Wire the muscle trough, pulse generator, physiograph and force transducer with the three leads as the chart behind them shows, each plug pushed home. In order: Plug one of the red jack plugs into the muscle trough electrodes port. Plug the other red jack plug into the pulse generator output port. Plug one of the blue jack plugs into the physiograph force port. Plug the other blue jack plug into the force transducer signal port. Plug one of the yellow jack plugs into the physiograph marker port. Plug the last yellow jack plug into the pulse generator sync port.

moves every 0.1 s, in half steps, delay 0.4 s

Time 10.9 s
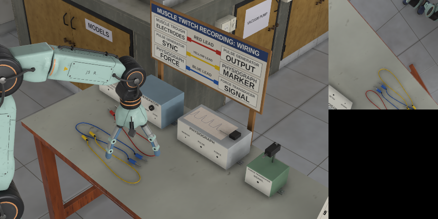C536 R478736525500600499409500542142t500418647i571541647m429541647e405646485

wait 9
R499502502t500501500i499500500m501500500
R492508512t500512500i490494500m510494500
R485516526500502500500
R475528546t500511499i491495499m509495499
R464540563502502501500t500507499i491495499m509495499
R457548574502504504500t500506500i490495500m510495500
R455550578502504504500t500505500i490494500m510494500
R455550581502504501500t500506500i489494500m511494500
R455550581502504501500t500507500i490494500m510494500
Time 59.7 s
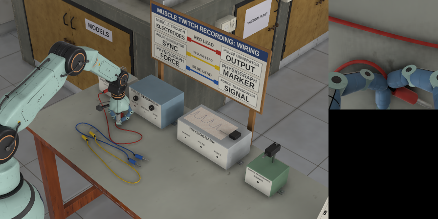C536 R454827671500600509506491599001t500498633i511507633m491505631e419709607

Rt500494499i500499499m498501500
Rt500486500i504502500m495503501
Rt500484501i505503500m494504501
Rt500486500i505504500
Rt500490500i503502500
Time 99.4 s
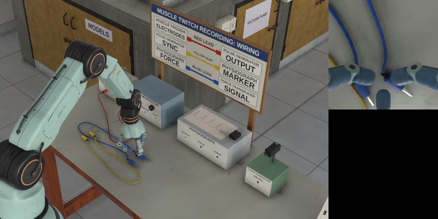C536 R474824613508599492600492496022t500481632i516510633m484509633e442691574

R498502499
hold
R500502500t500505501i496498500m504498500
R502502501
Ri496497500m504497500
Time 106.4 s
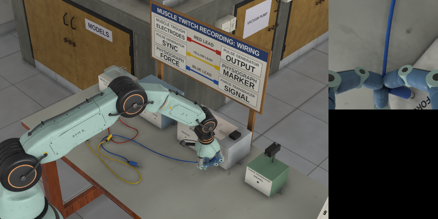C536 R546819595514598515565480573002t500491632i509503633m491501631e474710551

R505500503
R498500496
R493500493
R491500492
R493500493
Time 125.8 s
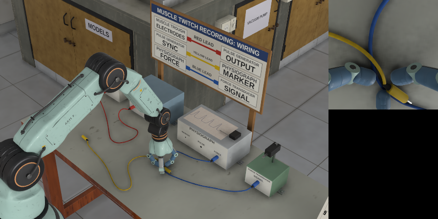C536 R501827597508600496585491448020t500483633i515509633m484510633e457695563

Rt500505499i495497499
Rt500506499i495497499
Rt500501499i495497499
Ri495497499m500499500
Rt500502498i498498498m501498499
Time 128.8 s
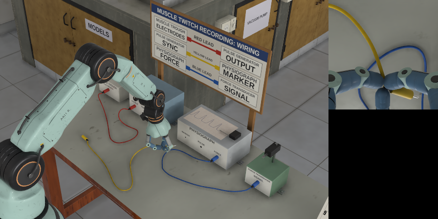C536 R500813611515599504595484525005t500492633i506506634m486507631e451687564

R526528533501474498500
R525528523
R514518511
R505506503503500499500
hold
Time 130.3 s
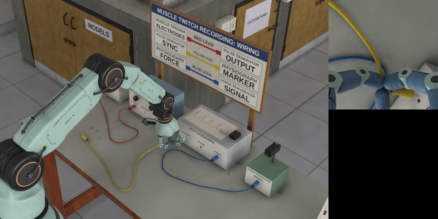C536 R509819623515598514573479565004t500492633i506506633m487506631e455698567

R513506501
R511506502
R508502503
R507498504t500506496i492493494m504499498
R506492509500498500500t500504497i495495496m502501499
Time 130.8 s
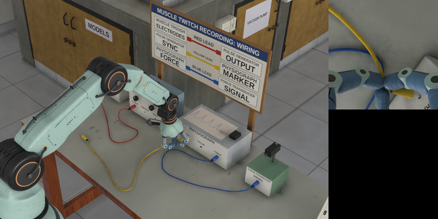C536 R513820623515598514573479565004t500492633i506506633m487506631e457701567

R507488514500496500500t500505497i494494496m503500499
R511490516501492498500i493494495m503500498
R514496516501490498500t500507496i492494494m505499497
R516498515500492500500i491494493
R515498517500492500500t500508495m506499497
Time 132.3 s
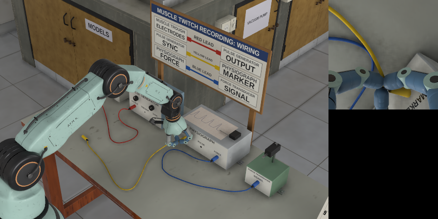C536 R516819625514598515567479571004t500493633i506506634m486505632e459704567

Ri491492493
Rt500501497i496494495m503500498
Rt500493498i504499498m500502500
Rt500488499i510502499m497504501
Rt500488500i511503499
Ri510502499m497503501
Rt500497500
Ri501500500m499500500
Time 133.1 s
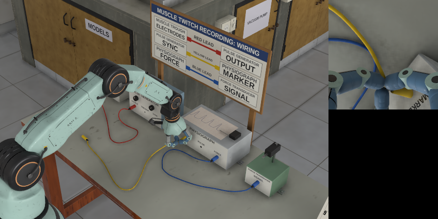C536 R515819625514598515567479571005t500493633i507507633m487506631e458703567

R498496499
R491480492
R482460484
R465444470500498500500
R447442461500494500500
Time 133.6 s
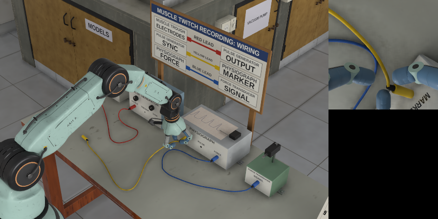C536 R515819625514598515567479571023t500481632i518510632m484510633e458703567

R426456474499480502500
R411478495496466502500
R403492514495456504500
R400498521495452504500
R401502524496452502500
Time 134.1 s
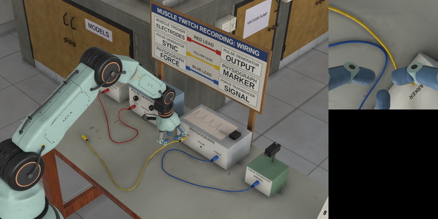C536 R505806618514598516564478574023t500481632i517509632m483509633e451685561

R403502525496450502500
R403504525494450501500
R403502525494450501500
R401502524494452501500
R403502525496452502500
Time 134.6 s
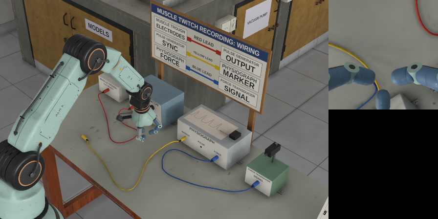C536 R478805622506598517528482594023t500481632i517509632m483509633e440678564

R400502526496450502500
R403502525496452500500
R403502525496452500500
R406502525496452500500
R417502522498458499500
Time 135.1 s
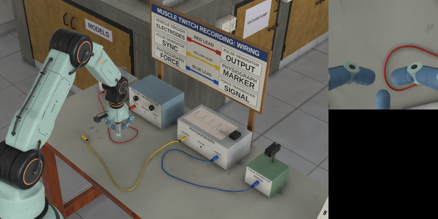C536 R451805629498599513481487597023t500481632i517509632m483509633e429677569

R431502518498466499500
R455500511497478501500
R474500507499488502500
hold
hold
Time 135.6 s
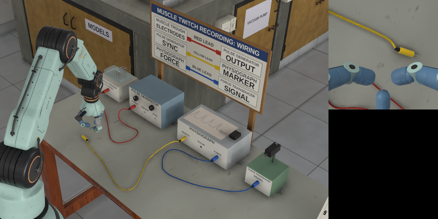C536 R428806635495600508444491583023t500481632i517509632m483509633e420677574

hold
R503522499500488500500
R505544496500474500500
R507560497500466500500
R507568497501466498500
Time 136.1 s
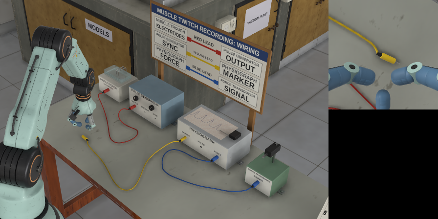C536 R421806637494600507436491576023t500481632i517509632m483509633e417678575

R507564497501478498500
R503552499500492500500
R501538498500498500500
R500526500
R500512500
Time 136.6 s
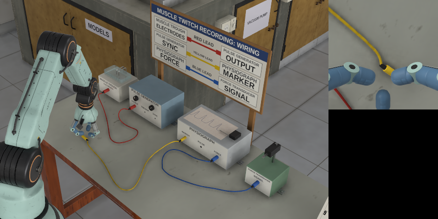C536 R422820636493600505419492558023t500481632i517509632m483509633e419688582

hold
Rt500500501
hold
Rt500504501i496498500m504498500
hold
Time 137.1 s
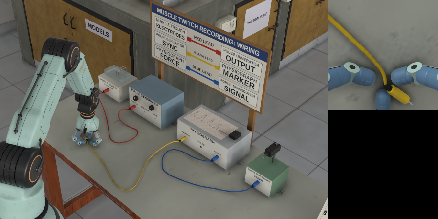C536 R423827636493600505418492556022t500481632i517509632m483509633e420692584

Rt500504500i496498500m504498500
Rt500504500i496498500m505498500
Ri496498500m504498500
R500502500t500503501i496498500m504498500
Rt500504501i496498500m505497500
Ri496497500m501500500
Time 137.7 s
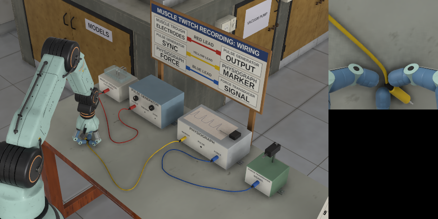C536 R423827635493600505418492556013t500486632i513507632m487507633e420692584

Rt500504501i495497500
Rt500505500i499500499m499501499
Rt500505500
Rt500506499
Rt500501499i498498499m502499499
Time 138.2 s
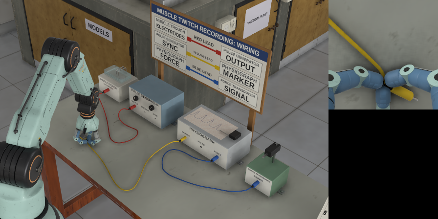C536 R423827635493600505418492556004t500492633i509505633m490505633e420692584

Rt500502498i495496497m505497497
Rt500504496i492493494m508496495
Rt500505496i491493494m508495495
R500500500
R500492500
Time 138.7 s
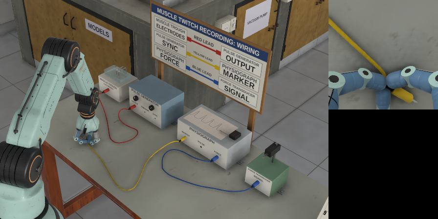C536 R423827635493600505418491556003t500495633i509507633m489506633e420692584

R500478500m506498496
R500458500t500504497i493495495m504499498
R500444500t500503498i495496497m502500499
R500446500
R500456500
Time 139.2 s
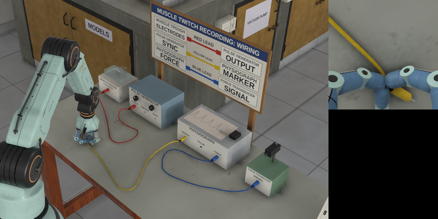C536 R423826635493600505418492556001t500495633i509506633m492503631e420692584

R500476500m503500499
hold
hold
R500500500
R502500501500502500500
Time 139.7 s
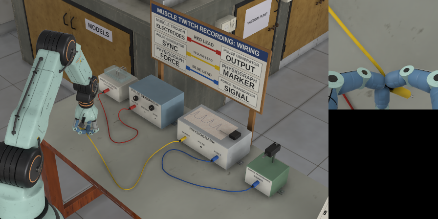C536 R423813636493600505418491556002t500494633i509506634m491504632e418682578

R512500503502512501500
R526500507504526500500
R543500511506542499500
R553500513507554497500
R560500515508560498500
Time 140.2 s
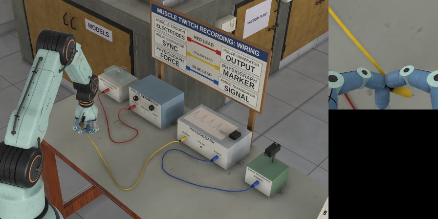C536 R424813636493600505420491559002t500494633i509506634m491504632e419683578

R558500516508560498500t500504497i494496496m504499498
R561500516508560495500i493496495
R560500517506562494500i494496496
R558498516506562494500i495496496
R558500516504560493500
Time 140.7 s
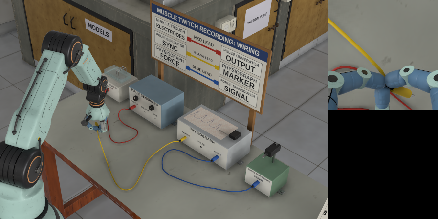C536 R438813640499599514458487590002t500494633i509506634m491504632e424684577

R559500519505560492500
R559500519504562491500
R559500519503562492500i494496496
R561504520503558492500t500505496i493495495m505499497
R557514522500546493500t500504497i494496496m504499498
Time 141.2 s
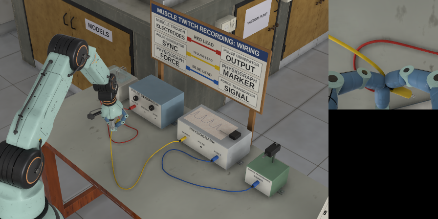C536 R455813645514598515513483598002t500494633i509506634m491504632e428688579

R550524525500532496500t500505496i493496495m505499497
R540528523502516497500i492495494m505498497
R529526518i493495495
R514516511t500504497i494496496m504499498
Rt500503498i495497497m503500499
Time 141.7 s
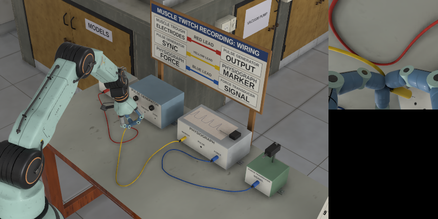C536 R471816650525597506555480581001t500494633i509506634m491504632e432699584

hold
hold
hold
hold
R516492501
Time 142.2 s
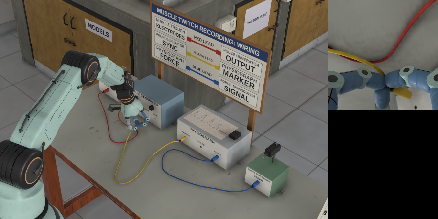C536 R475820653526596507557479580001t500494633i509506634m491504632e434705585

R532488502498498499500
R531494501
R521502501500500500500
R514504504
R514506504
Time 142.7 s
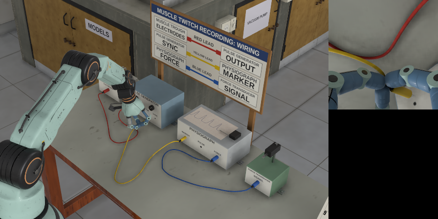C536 R478818653526596507556479580001t500494634i509506634m491504632e434705585

R514506504
R512506503
R509502504
R507500504t500504497i494496496
R506498509500504500500m504499498
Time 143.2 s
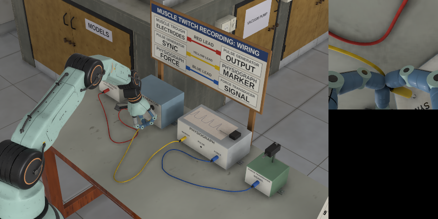C536 R483819654526596506556479580001t500494634i509506634m491504632e437709585

R507498514500506500500t500506496i493496495m505499497
R510498518500508500500i492496494m506499497
R514498516500510500500t500507495i491496493m506499496
R517498518503512499500i491495493m507499496
R519498519503512499500t500508495m507500496
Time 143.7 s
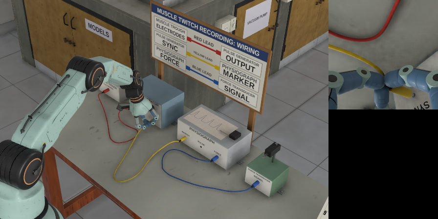C536 R485819655526596506557480580001t500493634i509505634m491503632e438711585

R516498515
R511500509
R503500502
R498500496
R494500491
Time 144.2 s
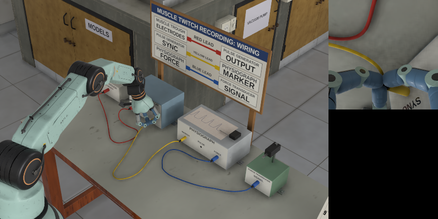C536 R486819658526596503564480574002t500491634i509503633m491499631e438717587

R492500490
R494500491
R496500495t500507495i490494493
hold
hold
